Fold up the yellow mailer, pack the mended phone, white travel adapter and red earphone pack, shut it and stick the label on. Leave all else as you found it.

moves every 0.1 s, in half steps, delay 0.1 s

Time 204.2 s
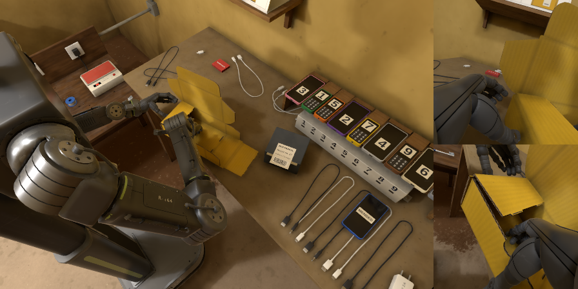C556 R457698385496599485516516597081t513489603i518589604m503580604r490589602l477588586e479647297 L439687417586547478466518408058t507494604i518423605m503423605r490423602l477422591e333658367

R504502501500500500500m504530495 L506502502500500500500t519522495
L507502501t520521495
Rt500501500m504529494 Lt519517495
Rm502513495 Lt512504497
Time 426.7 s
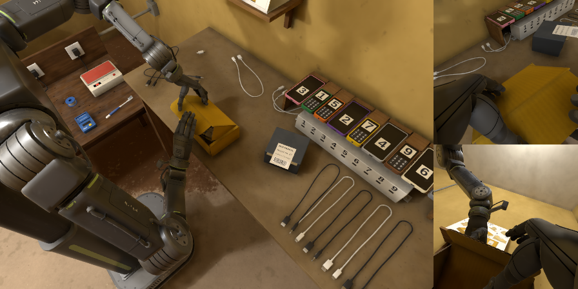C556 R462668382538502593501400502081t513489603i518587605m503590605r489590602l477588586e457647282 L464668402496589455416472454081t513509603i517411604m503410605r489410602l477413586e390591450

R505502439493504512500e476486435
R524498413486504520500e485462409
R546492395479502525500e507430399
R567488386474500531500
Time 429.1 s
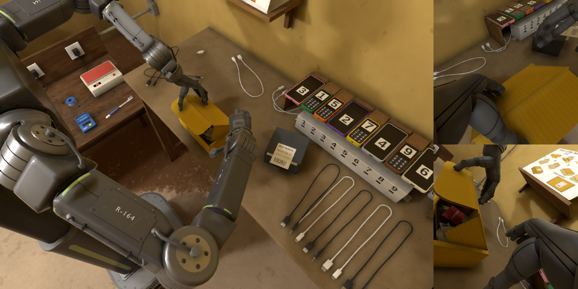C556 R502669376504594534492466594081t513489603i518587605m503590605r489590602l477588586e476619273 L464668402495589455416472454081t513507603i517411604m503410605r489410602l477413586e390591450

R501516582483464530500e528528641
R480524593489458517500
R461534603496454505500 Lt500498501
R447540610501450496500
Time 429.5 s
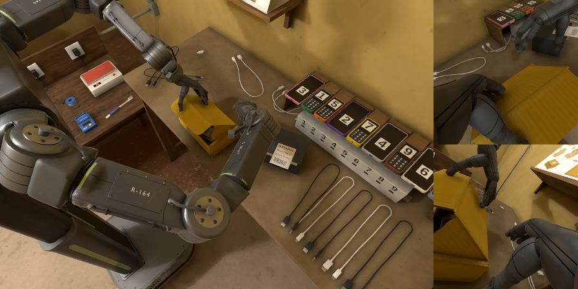C556 R503672388483596523478473594081t513489603i518587605m503590605r489590602l477588586e481624294 L464668402495589455416472454081t513507603i517411604m503410605r489410602l477413586e390591450

R443544609502450491500
R443552599502456491500
R450556581504466493500
R459560552502478494500
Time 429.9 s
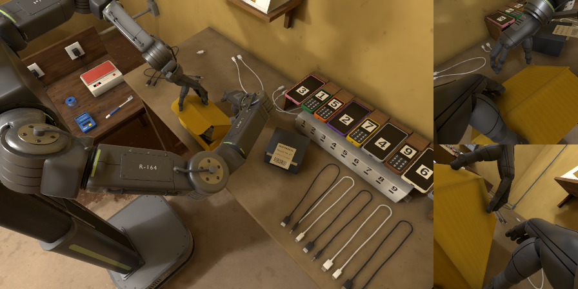C556 R495679404479596518453474584081t513489603i518587605m503590605r489590602l477588586e479628316 L464668402495589455416472454081t513507603i517411604m503410605r489410602l477413586e390591450

R468560525
R476552506 Lt499499500
R483538496
R488522495
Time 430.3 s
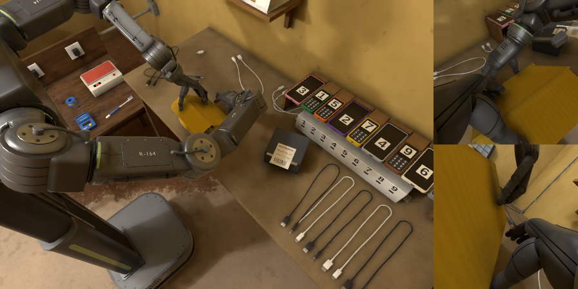C556 R490689411480596517445474579081t513489603i518587605m503590605r489590602l477588586e475630328 L464668402496589455416472454081t514507603i517411604m503410605r489410602l477413586e390591450

hold
hold
Rt502500500i500502499
hold
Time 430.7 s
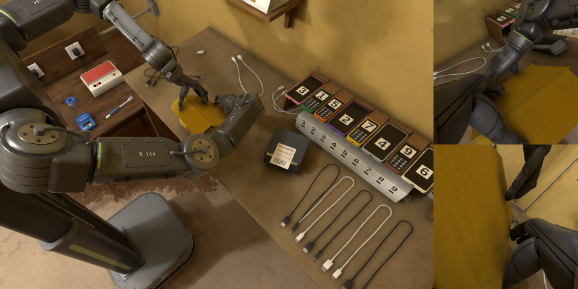C556 R489692411480596517445474579081t511489603i518587605m503590605r489590602l477588586e474631328 L464668402495589455416472454081t513508603i517411604m503410605r489410602l477413586e390591450

Ri500503499
Rt502500500
Ri501504498
L498500499501500498500t499494503i500502501m500503501r500502500l500502501
Rt502499500i501500500 L497504500506500490500t499494502i500507501m500509500r500508500l500506503
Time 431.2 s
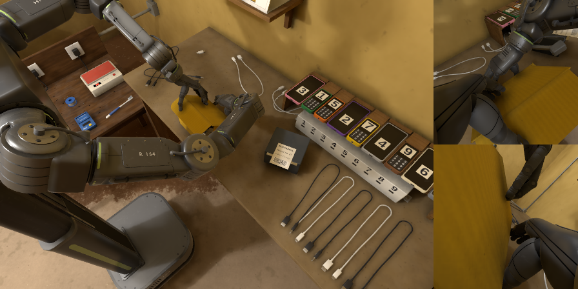C556 R489692411480596517445474579081t512490603i518589604m503590605r489590602l477588586e474631328 L464668402496589455416472454081t513508603i517411604m503410605r489410602l477413586e390591450

Rt503499500i500501500 L497510500515502476500t499495501i500512501m500513500r500512500l500510505
L496516499518502466500t499499500i500513500m500512500r500512500l500505502
R497498497i500502499 L494516498521502460500t499491502i500501501m500500501r500503500l499500500
Ri500501500 L494516498518500463500
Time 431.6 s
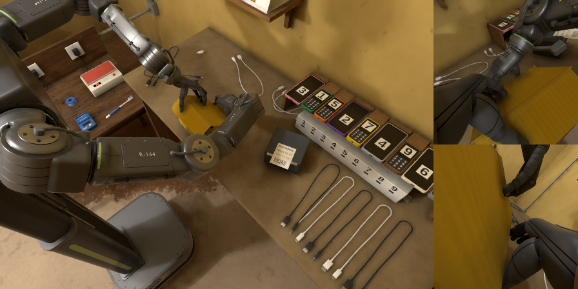C556 R489692411480596517445474579081t513489603i518589604m503590605r489590602l477588586e474631328 L465670402506592461413486453072t514508604i517424605m503422605r489423602l477423591e387596452

L497514500514500470500t499485501i500501500m500499500r500502500l500501501
Rt502500500 L503510505510500479500m500503499e489530501
L506508508
Ri500499500
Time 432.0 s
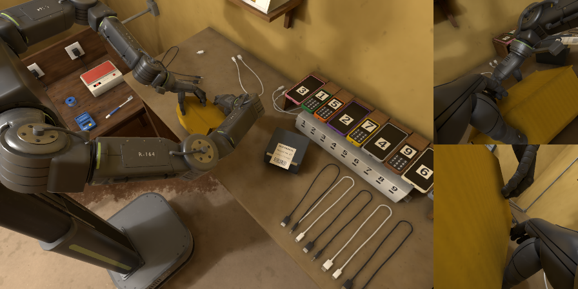C556 R489692411480596517445474579081t512489603i517590604m503590605r489590602l477588586e474631328 L465672403519593468412501453066t514501605i517424606m503420605r489424602l477423591e384602453

Rt503501500
Ri501500500 Li500499500
hold
L498498499500500500500
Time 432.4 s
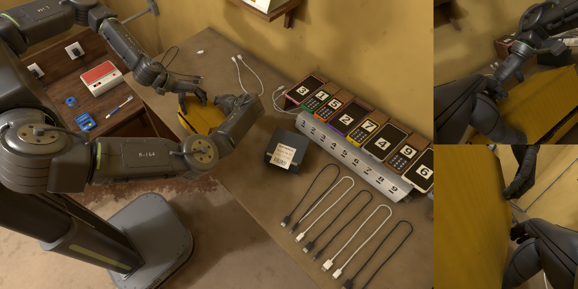C556 R489692411480596517445474579081t513490603i517588604m503590605r489590602l477588586e474632328 L465672403521593468412504453064t514500605i517424606m503422605r489425602l477424591e384602453

hold
Rt502501500
hold
Rt502501500
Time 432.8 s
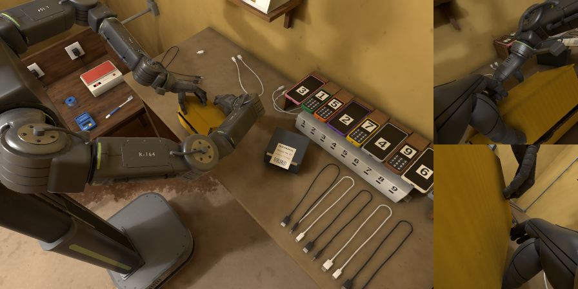C556 R489692411480596517445474579081t513491603i518589604m503590605r489590602l477588586e474632328 L465672403520593468412503453063t513499605i517424606m503422605r489425602l477424591e384602453

Rt503502500
L503502503501500498500
R497498497i501499500 L506504505503498497500
Ri501498500 L509506508
Ri501498500 L512506510501498498500
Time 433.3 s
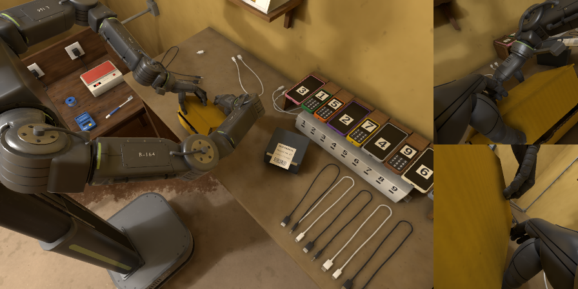C556 R489692411480596517445474579081t513493603i518589604m503590605r489590602l477588586e474632328 L465672403520593468412504453063t513499605i517424606m503422605r489425602l477424591e384602452

Ri501498501 L512506510499500502500t500492500i500501500
Ri501497501 L512504510t500488500i500504500m500503500r500501500l499500500
Ri500496501 L509502508t500486500i500505500m500504500r500503500l500501500
Ri500495501 Lt500485500i500506500m500505500r500504500l500502500
